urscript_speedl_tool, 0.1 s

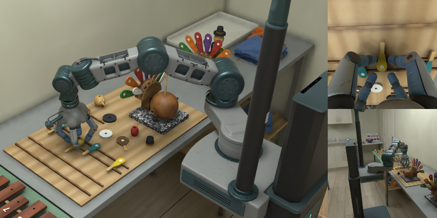R -243 1070 1378, 10 99 11, -7 -11 99, 45, tips 0 -32 157, 31 0 158, 0 32 157, -32 0 157. Base. Camera 1114, 3 56 83, 100 -6 0

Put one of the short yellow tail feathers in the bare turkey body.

speedl(in_tool([-0.007, 0.010, -0.089, 0.22, 0.25, -0.04]), a=5)
rq_move(146)
set_thumb([0.000, 0.000, 0.000])
set_index([0.000, 0.000, 0.000])
set_middle([0.000, 0.000, 0.000])
set_ring([0.000, 0.000, 0.000])
set_base([0.000, 0.000, 0.00])
